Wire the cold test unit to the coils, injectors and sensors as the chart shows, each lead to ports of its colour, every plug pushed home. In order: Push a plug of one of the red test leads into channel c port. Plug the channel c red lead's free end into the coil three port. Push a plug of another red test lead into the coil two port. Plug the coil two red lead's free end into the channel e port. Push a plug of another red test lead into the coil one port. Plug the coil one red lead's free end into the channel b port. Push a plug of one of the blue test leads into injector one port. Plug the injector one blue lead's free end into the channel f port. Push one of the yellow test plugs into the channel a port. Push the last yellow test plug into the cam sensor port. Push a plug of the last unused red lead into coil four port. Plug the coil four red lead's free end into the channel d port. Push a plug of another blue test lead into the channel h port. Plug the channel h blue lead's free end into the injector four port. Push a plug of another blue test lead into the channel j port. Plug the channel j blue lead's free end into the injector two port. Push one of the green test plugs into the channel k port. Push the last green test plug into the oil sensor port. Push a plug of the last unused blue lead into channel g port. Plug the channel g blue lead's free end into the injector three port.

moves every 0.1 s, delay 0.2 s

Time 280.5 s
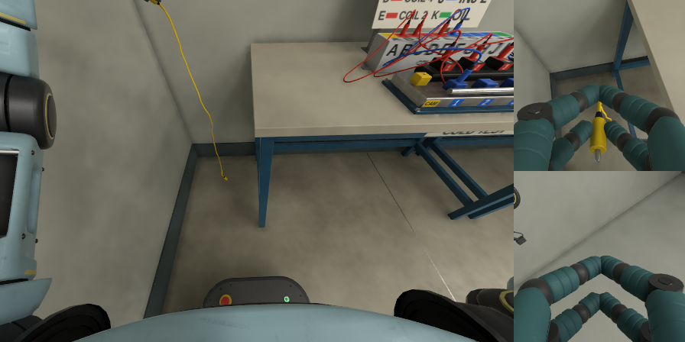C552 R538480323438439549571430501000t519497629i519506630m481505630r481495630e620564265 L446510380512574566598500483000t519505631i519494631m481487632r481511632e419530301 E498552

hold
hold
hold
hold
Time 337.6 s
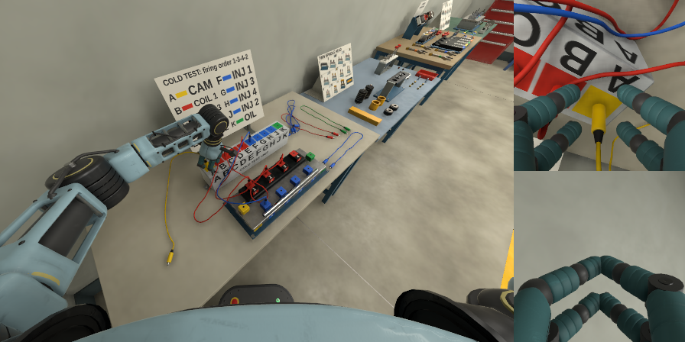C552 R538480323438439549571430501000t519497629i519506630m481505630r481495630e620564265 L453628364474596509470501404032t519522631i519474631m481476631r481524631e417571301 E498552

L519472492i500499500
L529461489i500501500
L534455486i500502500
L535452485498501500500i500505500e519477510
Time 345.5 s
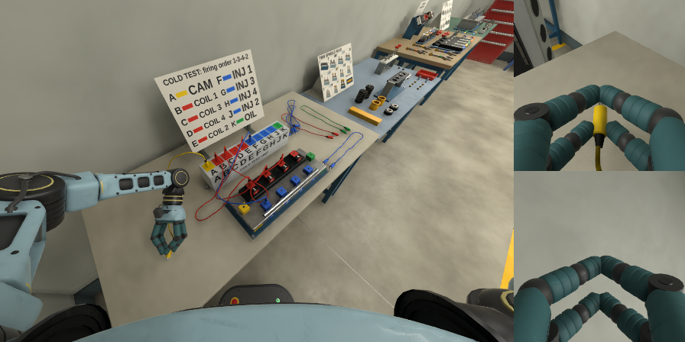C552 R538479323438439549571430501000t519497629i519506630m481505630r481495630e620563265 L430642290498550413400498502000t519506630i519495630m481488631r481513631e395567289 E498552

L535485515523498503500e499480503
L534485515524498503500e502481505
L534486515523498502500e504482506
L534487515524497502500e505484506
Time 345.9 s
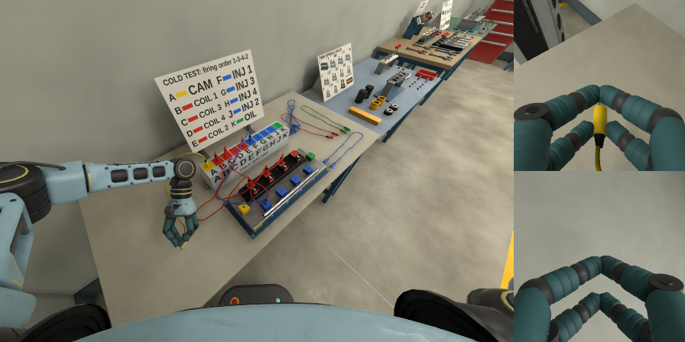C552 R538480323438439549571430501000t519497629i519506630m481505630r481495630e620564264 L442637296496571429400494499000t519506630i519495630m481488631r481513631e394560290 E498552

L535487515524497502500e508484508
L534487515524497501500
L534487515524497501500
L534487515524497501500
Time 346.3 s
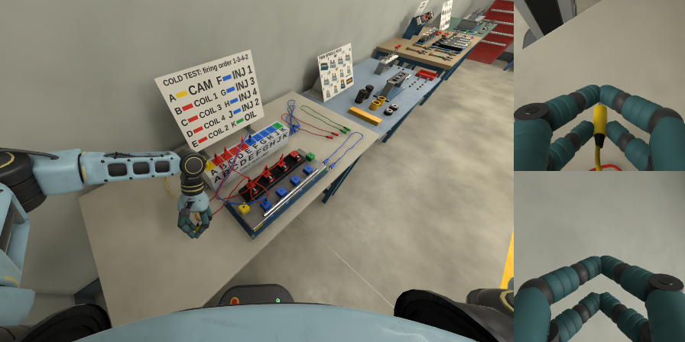C552 R538480323438439549571430501000t519497629i519506630m481505630r481495630e620564265 L454633302495587452401491495000t519506630i519495630m481489631r481513631e396555293 E498552

L534488516524497501500
L534488516523497500500
L534488516524497500500
L534489516524497500500e523486513
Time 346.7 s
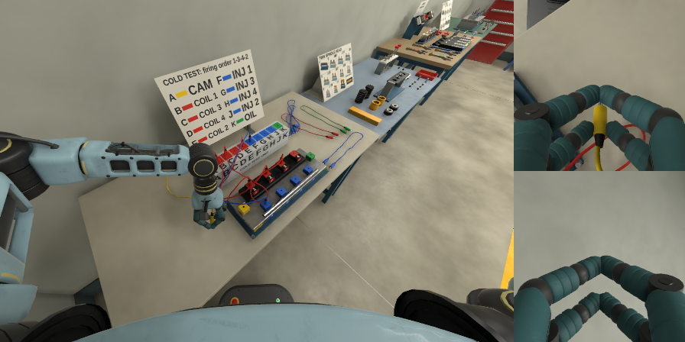C552 R538480323438439549571430501000t519497629i519506630m481505630r481495630e620563265 L465629308494597477401492489000t519506630i519495630m481489631r481513631e401550296 E498552

L534489516524497500500e528486514
L533490516523498499500
L531492515522498499500
L526494513519498499500
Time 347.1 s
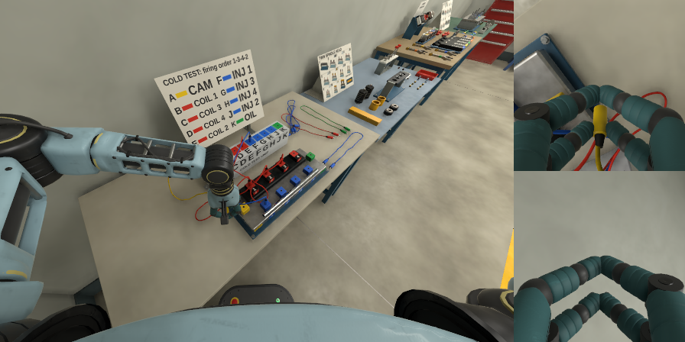C552 R538480323438439549571430501000t519497629i519506630m481505630r481495630e620564264 L478626315494600508401496483000t519506630i519495630m481489631r481513631e410546301 E498552

L520497510515498499500
L511498506509499499500
hold
hold
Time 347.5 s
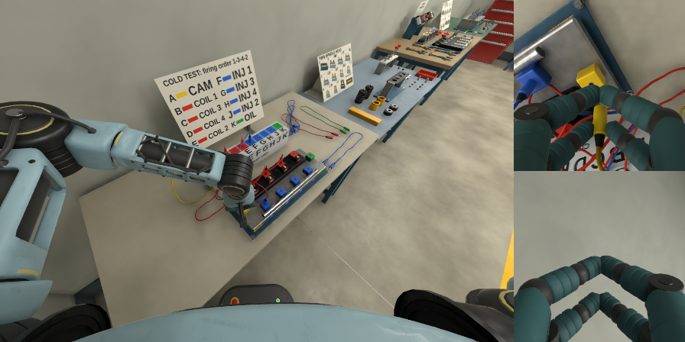C552 R538480323438439549571430501000t519497629i519506630m481505630r481495630e620564264 L486625320495596526402500481000t519506630i519495630m481489631r481513631e417545303 E498552

hold
hold
hold
L500500499
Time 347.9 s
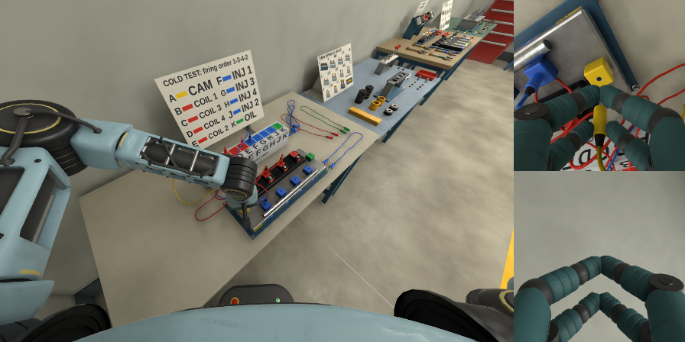C552 R538480323438439549571430501000t519497629i519506630m481505630r481495630e620564264 L486624320495596527402500481000t519506630i519495630m481489631r481513631e417545304 E498552

L500501499t500488494i500518490m500524488r500475488
L500508499501497499500t500480487i500530478m500536476r500464476
L500516500501495499500t500475482i500536469m500542467r500457467
L500522501501493498500
L500524502501493498500
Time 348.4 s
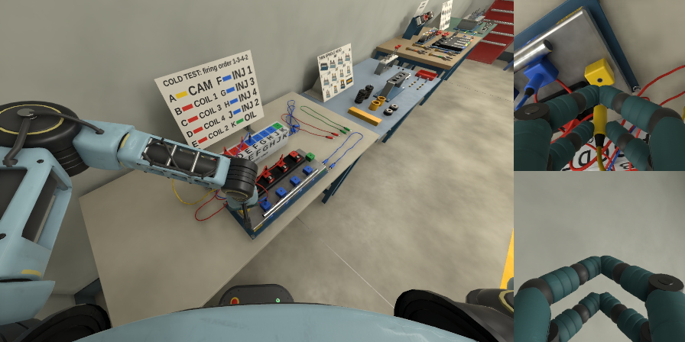C552 R538480323438439549571430501000t519497629i519506630m481505630r481495630e620564264 L487628320495596527403501478000t519504629i519495629m481489631r481512631e418547304 E498552

L500520501t500476484
L499516500501497499500i500536469
L499511498e504505500
L499508499e503501501
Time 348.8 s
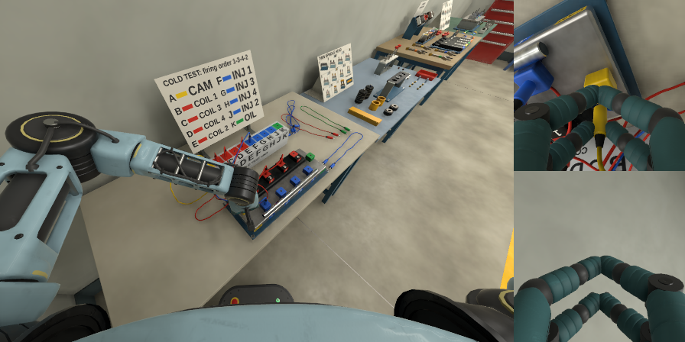C552 R538480323438439549571430501000t519497629i519506630m481505630r481495630e620564264 L487634321495596527404503472000t519504629i519495630m481489631r481512631e419551304 E498552

hold
hold
hold
L499500499
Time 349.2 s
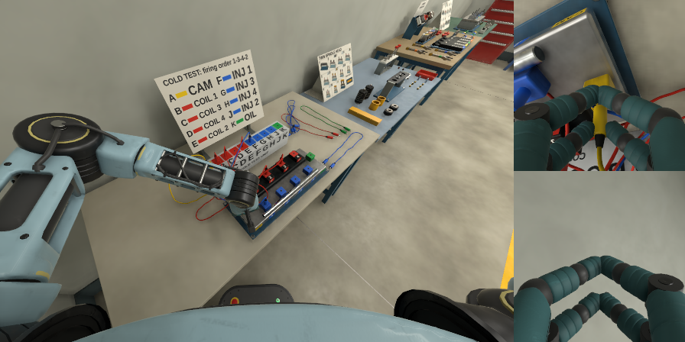C552 R538480323438439549571430501000t519497629i519506630m481505630r481495630e620564264 L487636321495596528404503472000t519504629i519495630m481489631r481512631e420551305 E498552

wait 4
L499502498
L499505498
L499508497
L499510497
L499511497
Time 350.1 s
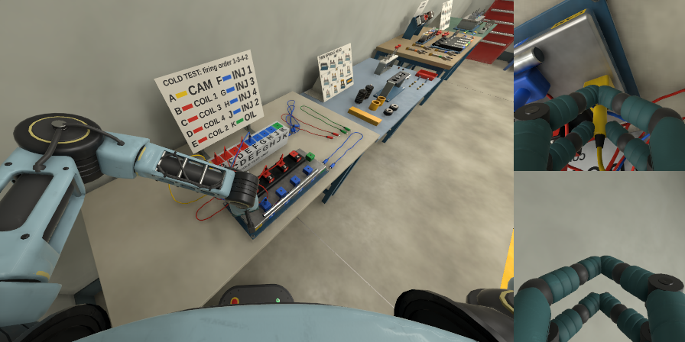C552 R538480323438439549571430501000t519497629i519506630m481505630r481495630e620564265 L487637321495596528404503472000t519504629i519495630m481489631r481512631e420552305 E498552

L499513498
L499512499
hold
hold
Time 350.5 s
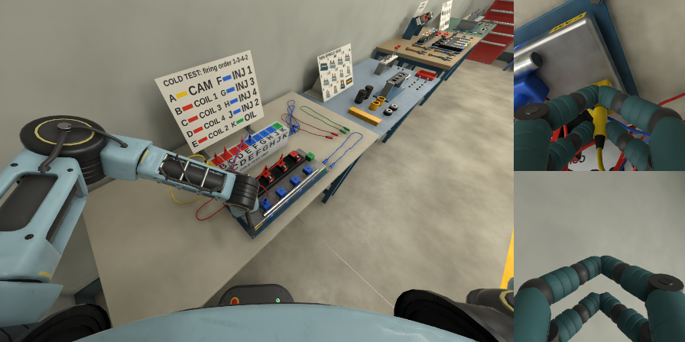C552 R538480323438438549571430501000t519497629i519506630m481505630r481495630e620564265 L487638321495595529404503472000t519504629i519495630m481490631r481512631e421553306 E498552

L498503500
L498497500
L498496500
Lr500457467
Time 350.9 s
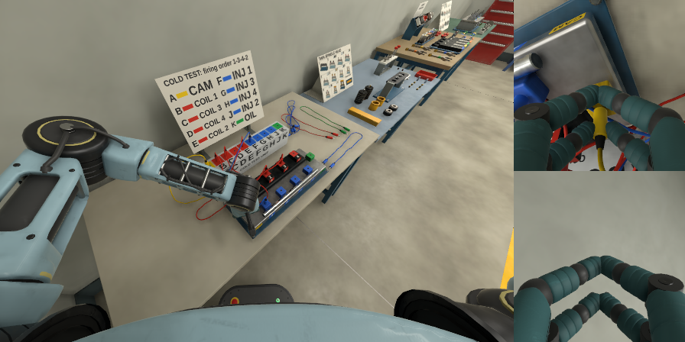C552 R538480323438438549571430501000t519497629i519506630m481505630r481495630e620564265 L487638321494595529404503472000t519504629i519495630m481490631r481512631e421553306 E498552

hold
hold
Lt500479486i500533473m500538471r500460471
L499498499t500493495i500517489m500522487r500476487
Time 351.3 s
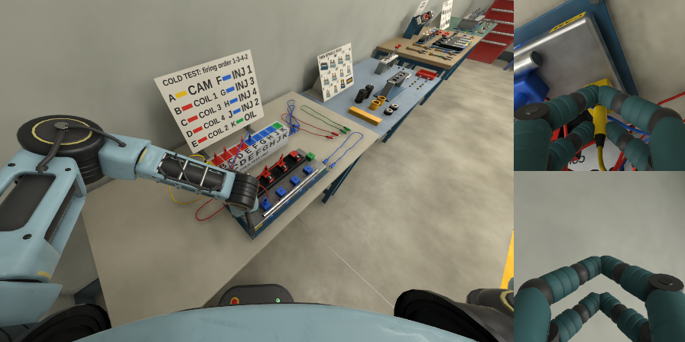C552 R538480323438439549571430501000t519497629i519506630m481505630r481495630e620564264 L487637320495596528404503472000t519504629i519495630m481490631r481512631e420552305 E498552

Lt500510501i500494499m500499498r500499497
Lt500515502i500485502m500491500r500508500
Lm500490500r500509499
Lm500491500r500508500
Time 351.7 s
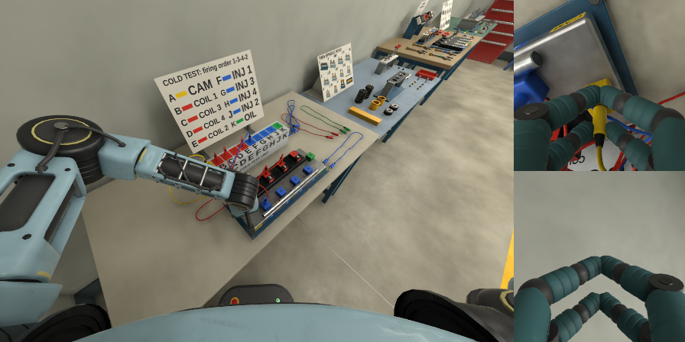C552 R538480323438439549571430501000t519497629i519506630m481505630r481495630e620564264 L487637320495596528404503472000t519509629i519494628m481487631r481514631e420552305 E498552

Lt500503501m500496501r500503501
Lm500500501
Lm500501500r500499500
hold
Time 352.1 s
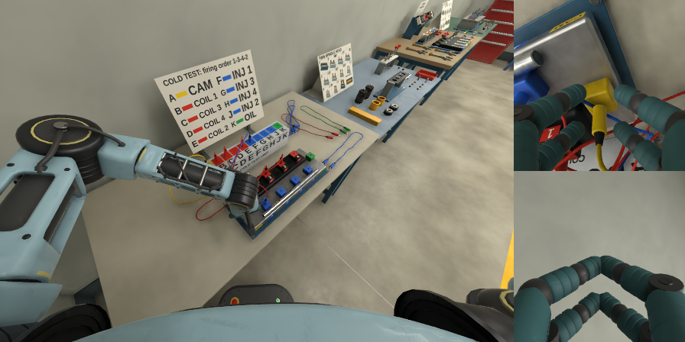C552 R538480323438439549571430501000t519497629i519506630m481505630r481495630e620564264 L487637320495596528404503472023t519520631i519481631m481479631r481521631e420552305 E498552

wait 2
L499500499498503500500
L498500499496506500500
L497499499494507501500
L497499499494507501500
L498499499496505500500
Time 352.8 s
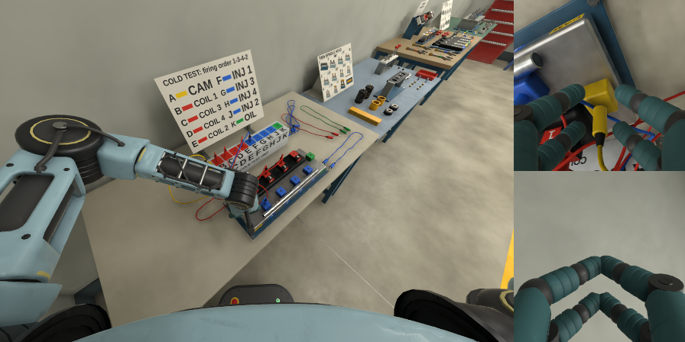C552 R538480323438439549571430501000t519497629i519506630m481505630r481495630e620564264 L487637320496597525403502476023t519520631i519480631m481480631r481520631e419552305 E498552

L499500499498503500500
hold
hold
hold
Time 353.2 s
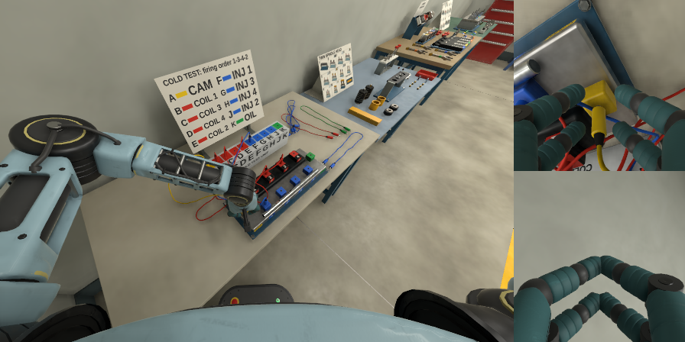C552 R538480323438439549571430501000t519497629i519506630m481505630r481495630e620564264 L486637320496598521402500481023t519520631i519480631m481480631r481520631e419552304 E498552

Lt500495500i500505500m500504500r500496500
hold
Lt500495500i500506500m500504500r500496500
Lt500495500i500506500m500504500r500496500
Lt500495500i500506500m500504500r500496500
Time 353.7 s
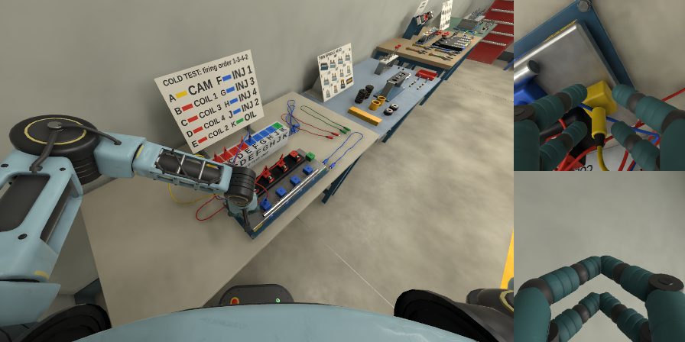C552 R538480323438439549571430501000t519497629i519506630m481505630r481495630e620564264 L486637320496598521402500481016t519516631i519484631m481483631r481517631e419552304 E498552

Lt500495500i500506500m500504500r500496500
Lt500494500i500506500m500504500r500496500
L499499499t500495500i500506500m500499500r500501500
Li500503500m500501500r500499500
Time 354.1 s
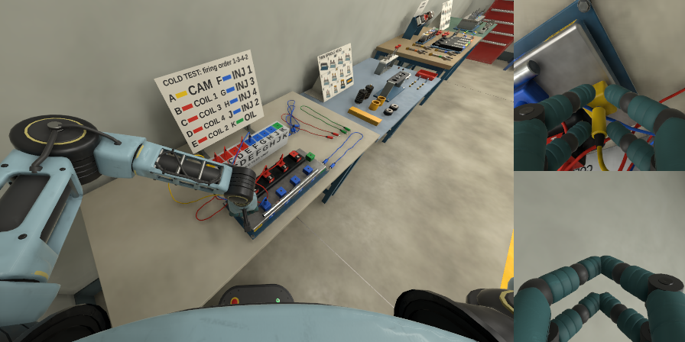C552 R538480323438439549571430501000t519497629i519506630m481505630r481495630e620564264 L486637320496598521402500481001t519509631i519491631m481486631r481514631e419552304 E498552

Lt500494496i500511494m500512495r500488495
Lt500484490i500525484m500527486r500472486
Lt500476483i500536470m500539473r500461473
Lt500474482i500537467m500541469r500459469
Li500537468r500460469
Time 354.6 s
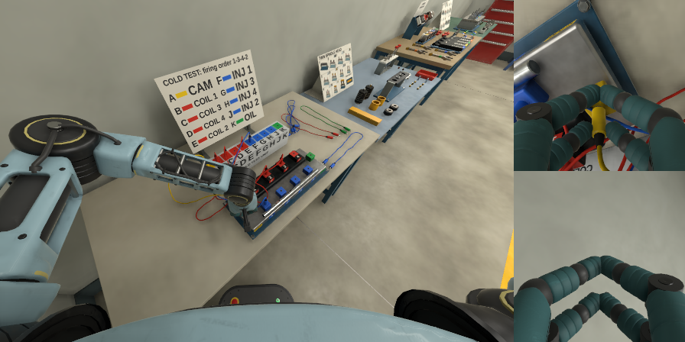C552 R538480323438439549571430501000t519497629i519506630m481505630r481495630e620564264 L486637320496598521402500481000t519505629i519496630m481488631r481511631e419552304 E498552

Lm500540469
Lt500476483
L499499498
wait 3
L499503499
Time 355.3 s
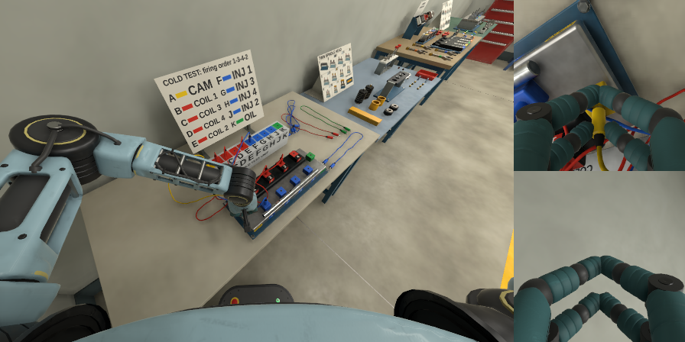C552 R538480323438439549571430501000t519497629i519506630m481505630r481495630e620564264 L486637320496598521402500481000t519505629i519496630m481488631r481511631e419552304 E498552

L499506499
L499509499
L499512499
hold
Lm500539470
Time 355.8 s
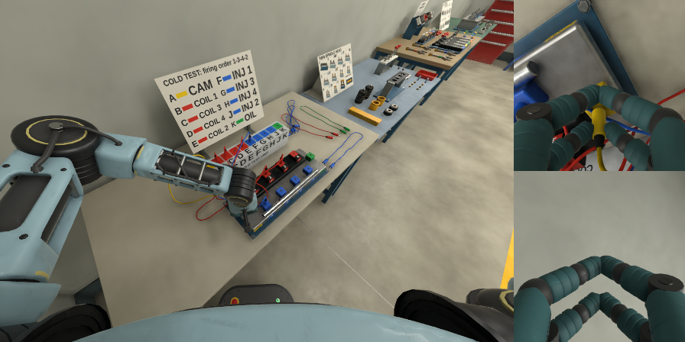C552 R538480323438438549571430501000t519497629i519506630m481505630r481495630e620564265 L486638320496598522402500481000t519505629i519496630m481489630r481511630e419553305 E498552

hold
hold
hold
L498502500
L498497500
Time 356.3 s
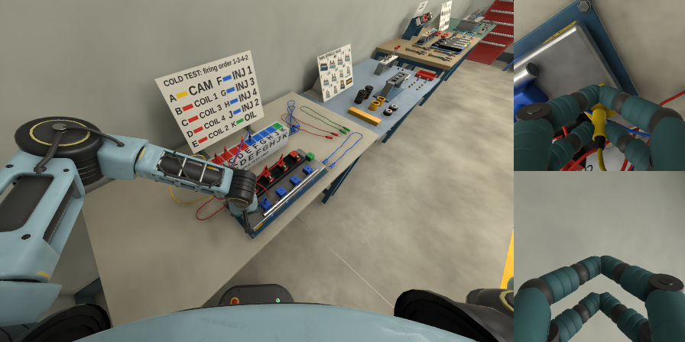C552 R538480323438438549571430501000t519497629i519506630m481505630r481495630e620564266 L486638320496597523402500481000t519505629i519496630m481489630r481512630e419553306 E498552

L499496500
hold
L499498498499500500500
hold
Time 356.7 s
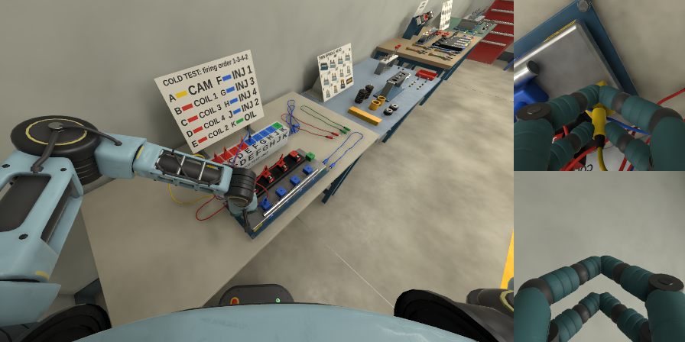C552 R538480323438439549571430501000t519497629i519506630m481505630r481495630e620564264 L486637320496598521402500481000t519505629i519496630m481489630r481512630e419552304 E498552

hold
hold
L499493499
L499486499e498491499
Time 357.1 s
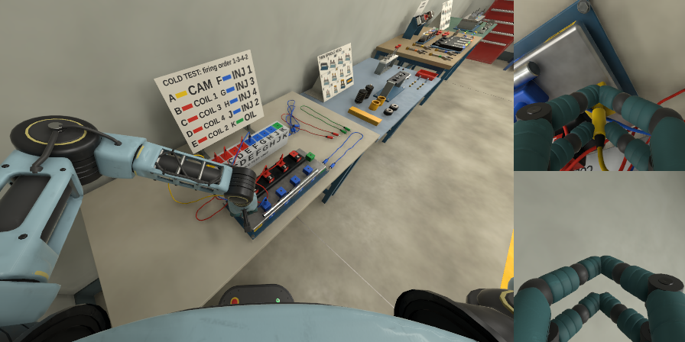C552 R538480323438439549571430501000t519497629i519506630m481505630r481495630e620564264 L486637319496598521402500481000t519505629i519496630m481489630r481512630e419552304 E498552

L499473499e495483498
L499465499e494478497
L499471499e497484498
L499484499
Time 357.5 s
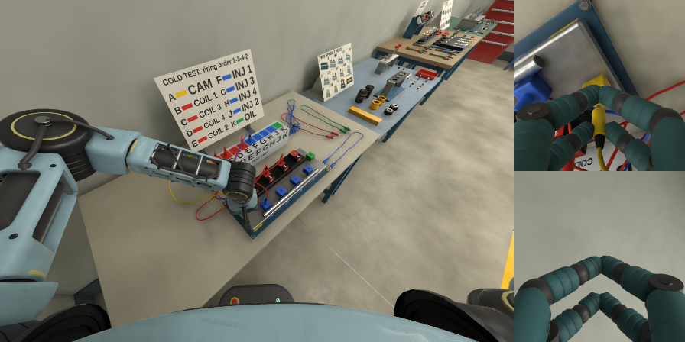C552 R538479323438439549571430501000t519497629i519506630m481505630r481495630e620563265 L486629320496598521402500481000t519505629i519496630m481489630r481512630e417547304 E498552

hold
hold
hold
hold
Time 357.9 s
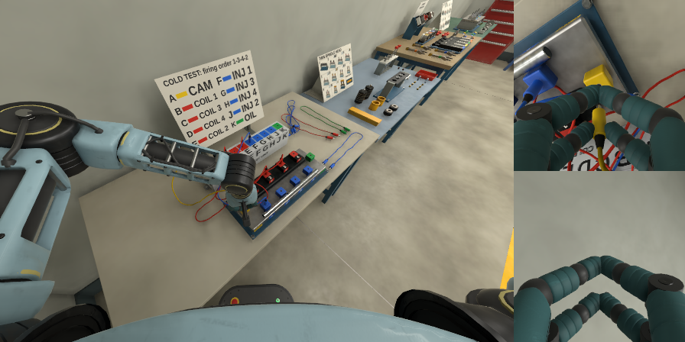C552 R538480323438439549571430501000t519497629i519506630m481505630r481495630e620564264 L486626320496598521402500481000t519505629i519496630m481489630r481512630e417546304 E498552

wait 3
Lt500508502i500504496
Lt500515502i500491500
hold
Li500489502
Li500489502
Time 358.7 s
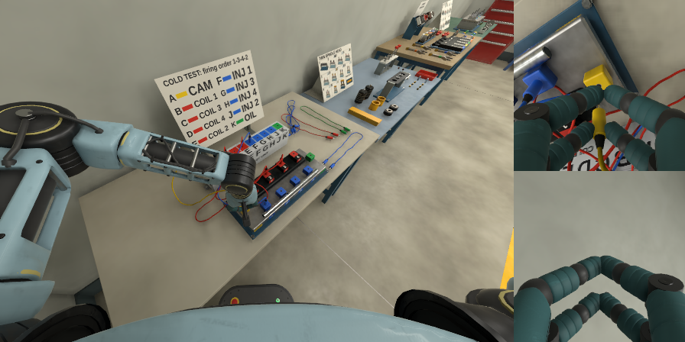C552 R538480323438439549571430501000t519497629i519506630m481505630r481495630e620564264 L486626320496598521402500481009t519517631i519491629m481489630r481512630e417546304 E498552

hold
hold
hold
hold
